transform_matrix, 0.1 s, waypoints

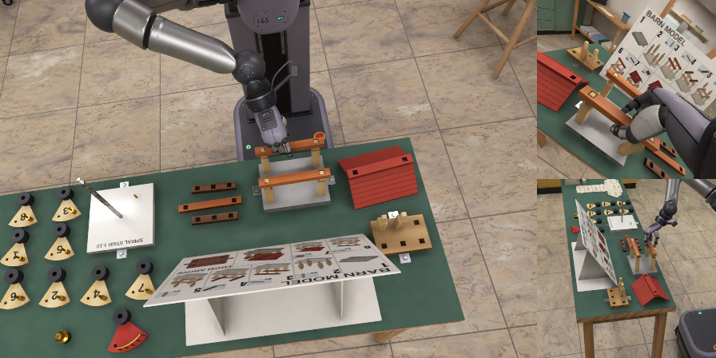R 485 -5 128, 2 28 -96, 100 1 2, 13, tips 13 21 104, 13 57 105, 6 36 57, -8 34 50. Base. Camera 966 -34 958, -44 -3 -90, 11 99 -9
matrix: -0.013 1.000 0.021 0.485 0.960 0.006 0.280 -0.005 0.280 0.024 -0.960 0.128; gripper: 0.013; thumb: 0.013 0.021 0.104; index: 0.013 0.057 0.105; middle: 0.006 0.036 0.057; ring: -0.008 0.034 0.050
base: 0.000 0.000 0.000

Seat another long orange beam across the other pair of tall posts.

matrix: 0.030 0.999 0.033 0.485 0.959 -0.038 0.280 -0.005 0.281 0.023 -0.959 0.138; gripper: 0.015; thumb: 0.013 0.017 0.104; index: 0.013 0.062 0.105; middle: 0.006 0.036 0.060; ring: -0.008 0.034 0.055
base: 0.000 -0.001 0.000
